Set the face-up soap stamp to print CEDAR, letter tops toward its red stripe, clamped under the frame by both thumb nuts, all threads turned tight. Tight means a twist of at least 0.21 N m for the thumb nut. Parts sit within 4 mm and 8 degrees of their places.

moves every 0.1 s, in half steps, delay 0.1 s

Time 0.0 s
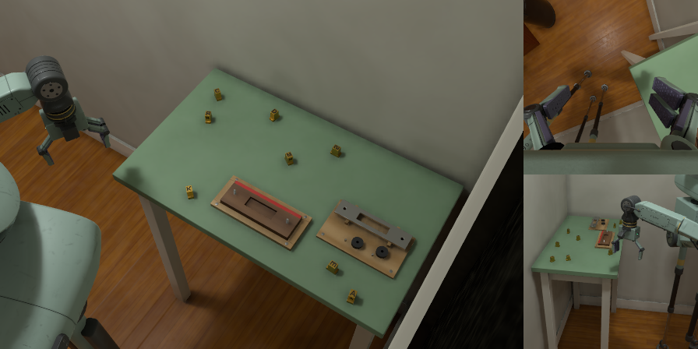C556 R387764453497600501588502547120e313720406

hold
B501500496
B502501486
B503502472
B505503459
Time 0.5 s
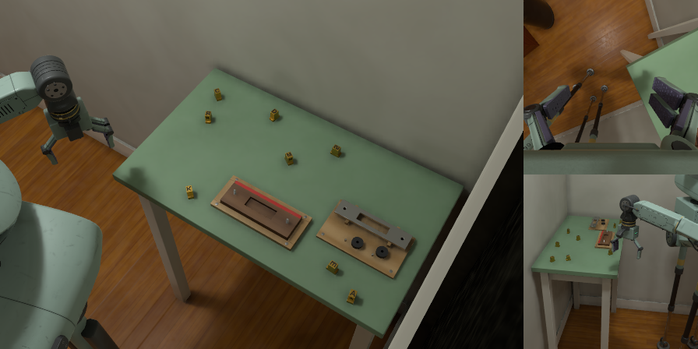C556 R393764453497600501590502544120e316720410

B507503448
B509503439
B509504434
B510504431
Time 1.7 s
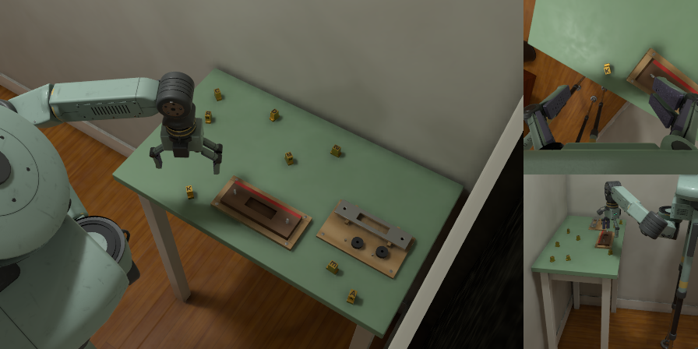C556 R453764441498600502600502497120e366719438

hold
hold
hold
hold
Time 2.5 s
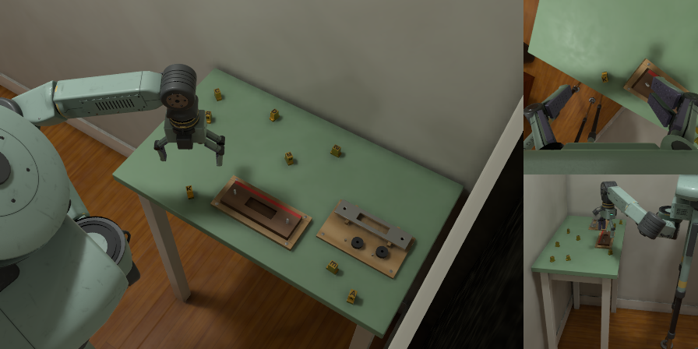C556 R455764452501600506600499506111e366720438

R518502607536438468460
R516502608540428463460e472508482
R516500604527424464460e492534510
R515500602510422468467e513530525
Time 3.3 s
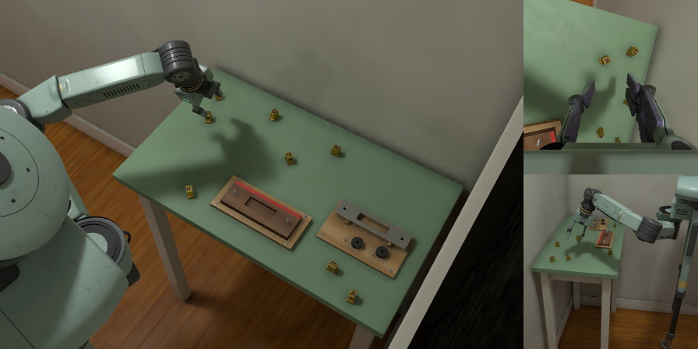C556 R461765494516592536536460585051e367725441

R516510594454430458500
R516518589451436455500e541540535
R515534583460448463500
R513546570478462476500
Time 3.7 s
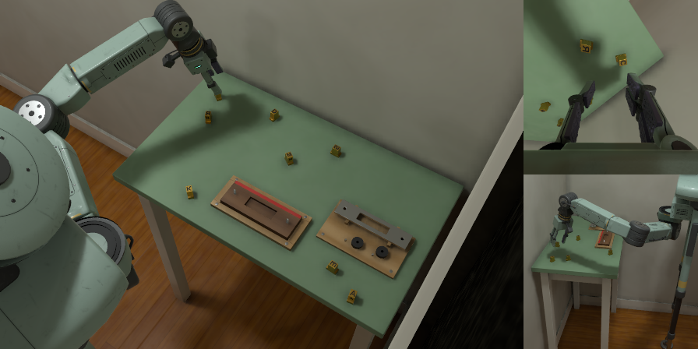C556 R465770517533594514476494597051e379734451

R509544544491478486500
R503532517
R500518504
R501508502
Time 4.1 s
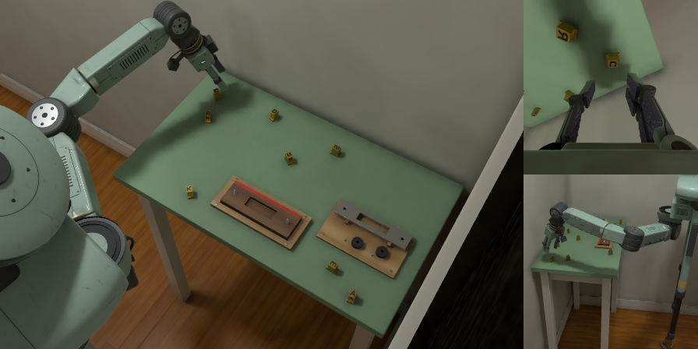C556 R466777523537592513466500594051e380739453

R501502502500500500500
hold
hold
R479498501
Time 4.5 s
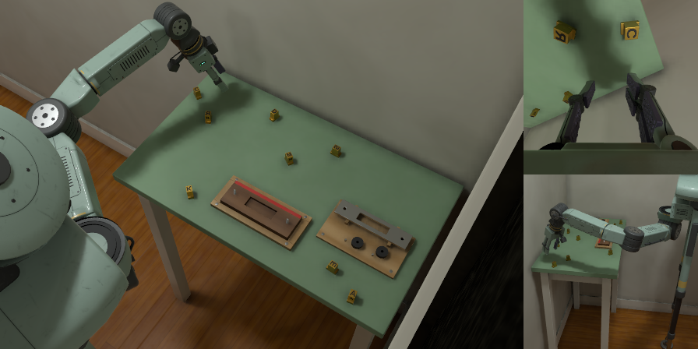C556 R466777523537592513466500594051e381740453

R457496503500498500500
R445496506500488500500
R443496507500482500500
R458502505500486500500
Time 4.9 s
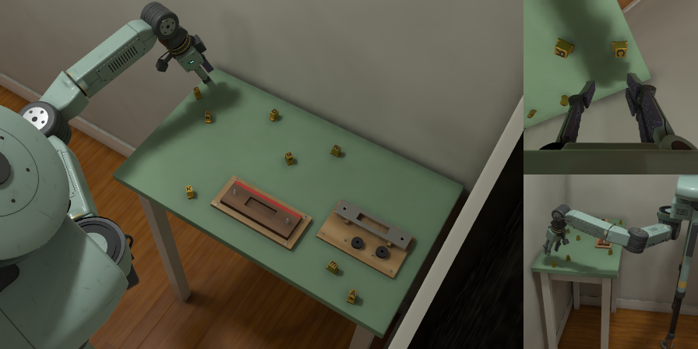C556 R457777524536592515461500592051e376739451

R475506502
R488506500
R494504502
hold
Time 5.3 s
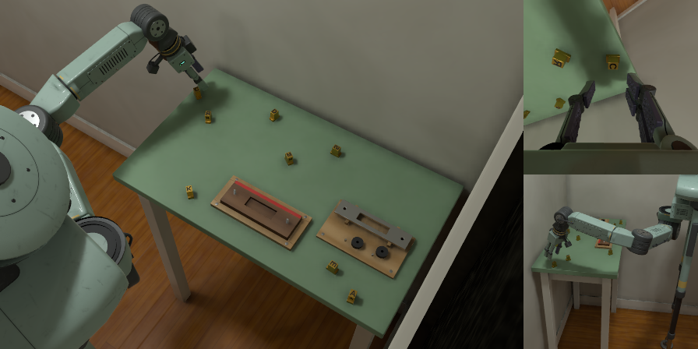C556 R452777525535592517457500590051e371740448

hold
hold
R493514500500502500479
R486530500
R486536500
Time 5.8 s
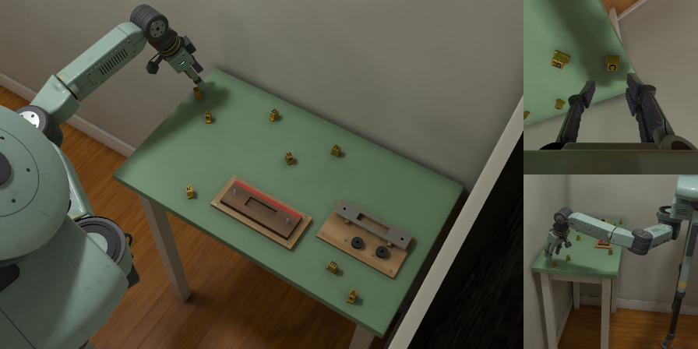C556 R451779525535592517458500591051e371740448

R491534501500500500477
R496526500
R497518499
hold
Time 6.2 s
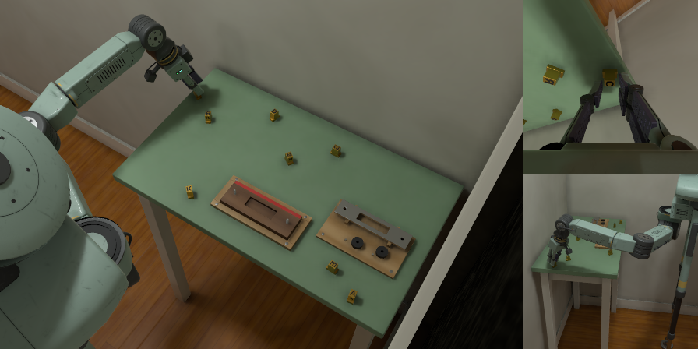C556 R449786525535592516458500591024e368744447

R500502500
R500500500500500500490
hold
hold
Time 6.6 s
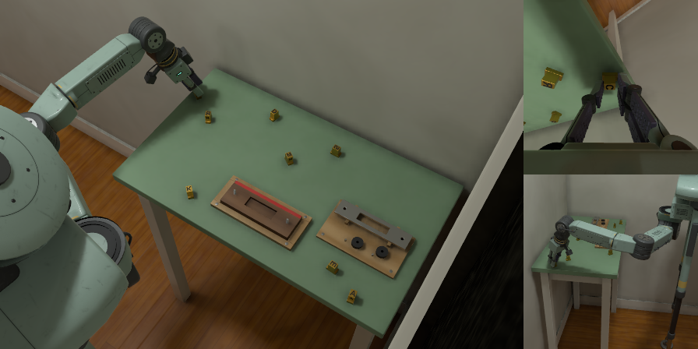C556 R449787525535592516458500591018e368744447

R500500500500500500493
hold
hold
hold
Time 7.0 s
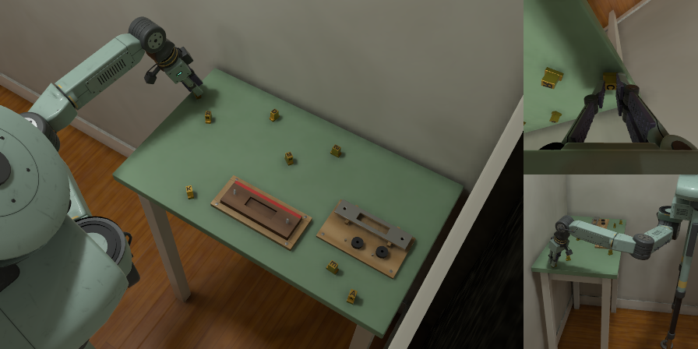C556 R449787525535592516458500591017e368744447

hold
R500474500
R502444499500506500500
R505420492504526502500
R511416479509548506500
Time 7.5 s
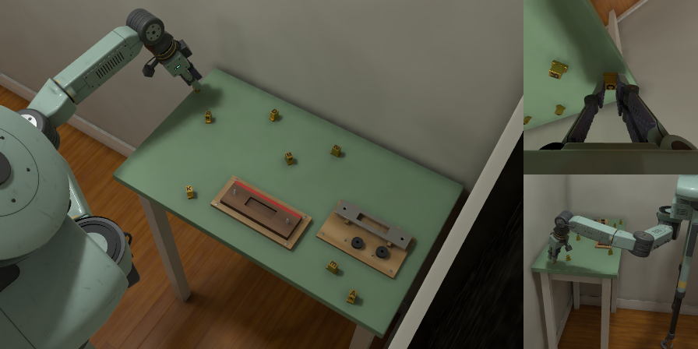C556 R449776524536592514466499594017e370740448

R522442456518564517500
R534474434529572527500e502478496
R539492423539578532500
R537498424544580536500
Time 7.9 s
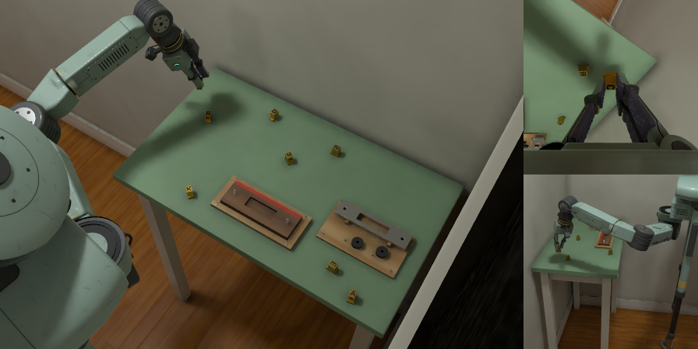C556 R456768511527595517520477595017e371734447

R537498427545580538500
R536500430541578535500
R537500427535584533500
R537498427527586532500
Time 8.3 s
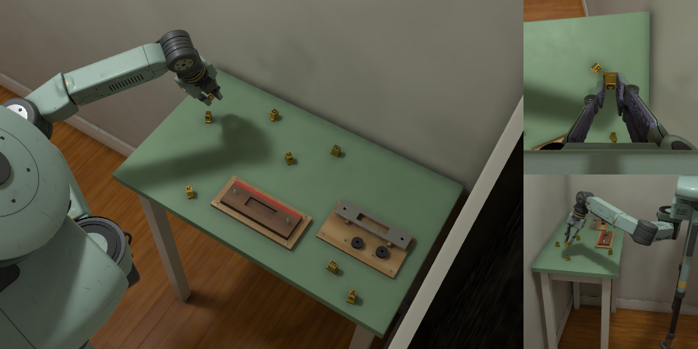C556 R464768495517592535578466553017e369727444

R539500426520588532500
R540500425513590532500
R541500422513594532500
R541500422512592530500
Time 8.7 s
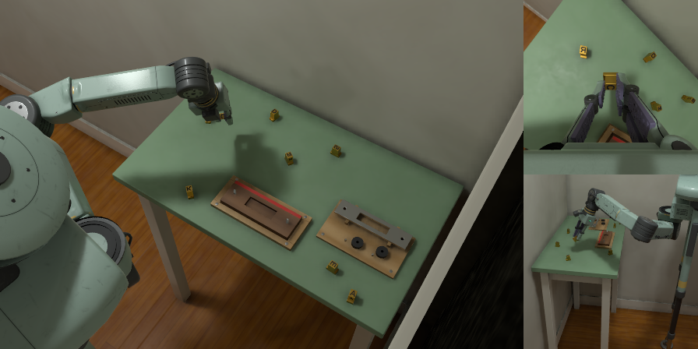C556 R472768480518592536598482495017e371725444

R541500422514590529500
R538500422511590529500e533504519
R538500422501590535500
R538502422490590544500
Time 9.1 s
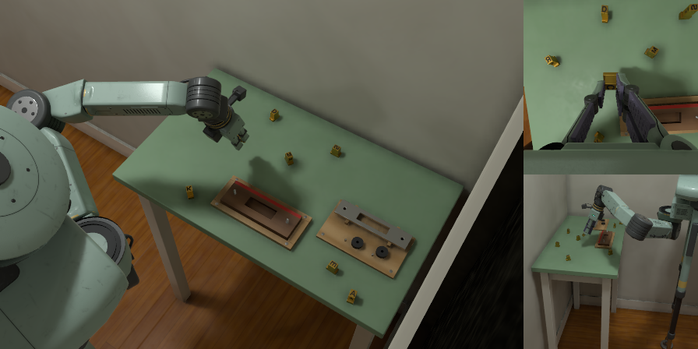C556 R481768461519594528566509425017e381724449

R536502425484582553500
R534500427481578557500
R534498427482578558500
R536500425484578557500
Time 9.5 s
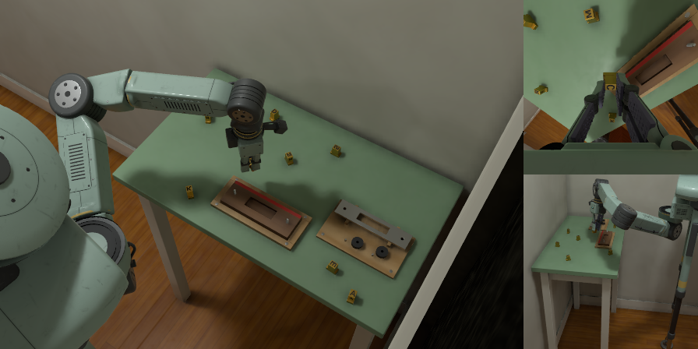C556 R489768444489599511504512401017e408719454

R538500422490576551500
R539502419495570541500
R533522432499554524500
R526544451499540510500
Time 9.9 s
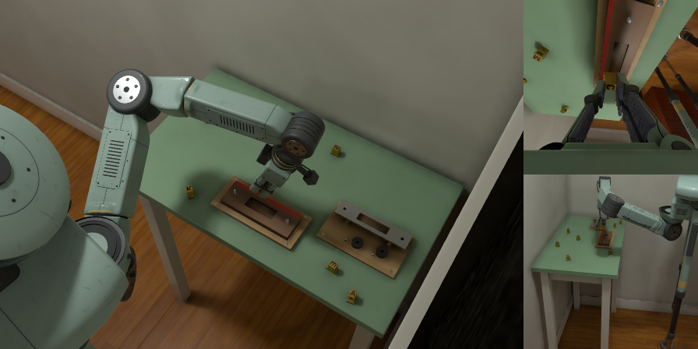C556 R497770427466592519452501412017e435717452

R513544475498520501500
R504534491
R500518500499500498500e500516507
R501508502
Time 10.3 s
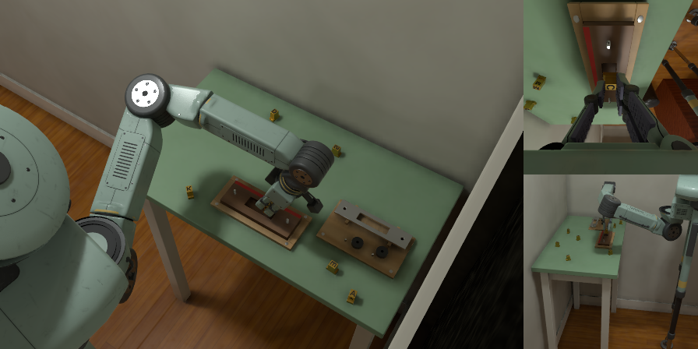C556 R499777424467592522444500417017e439720452

R500502500
hold
hold
hold
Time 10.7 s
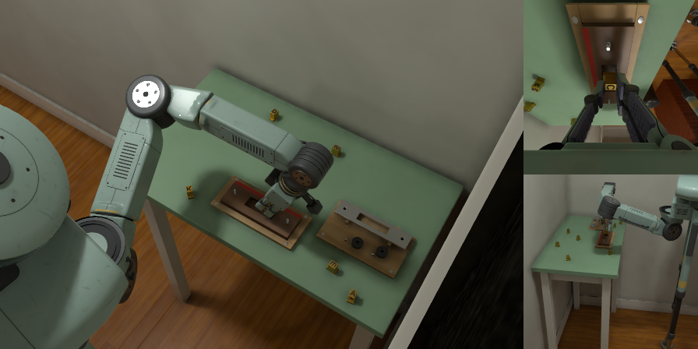C556 R499778424467592522444500417017e439722453

hold
R503502501
R506506501
R507508500
R506508498
R504508500
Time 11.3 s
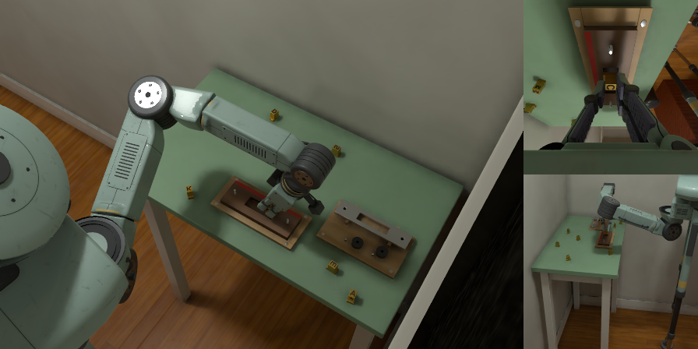C556 R500779424467592522444500417017e440722453

R502508499
R500510500
R500510500
R502508499
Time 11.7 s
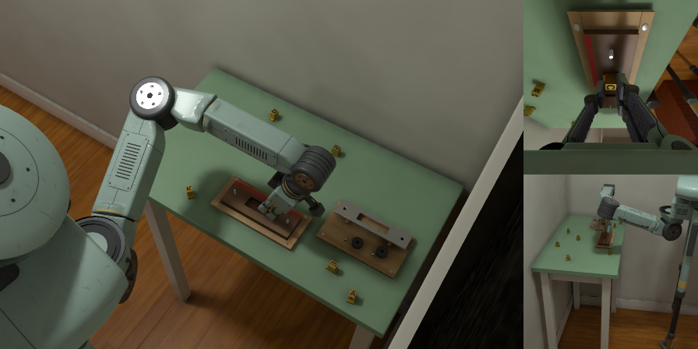C556 R500781424467592522444500417017e440723453

R502506499
R502506499
R500506500
hold
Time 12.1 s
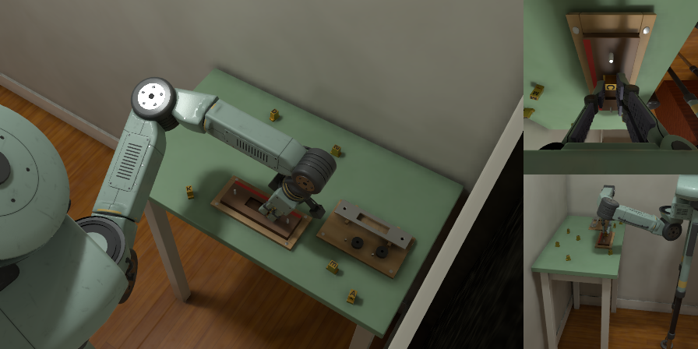C556 R501783424467592522444500417017e441724453

hold
R500500500
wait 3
R500500500500500500512
hold
hold
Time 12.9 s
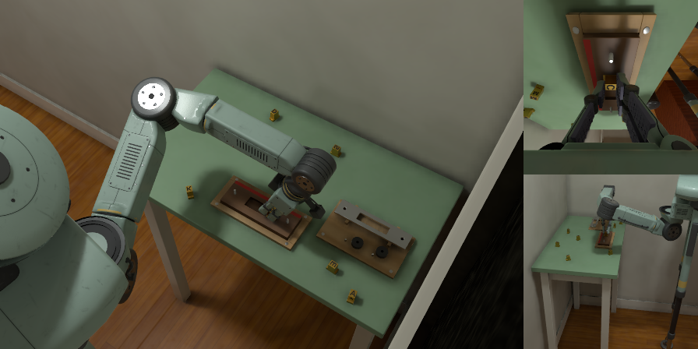C556 R501783424467592522444500417022e441724453

hold
hold
hold
R500496500
R502476499
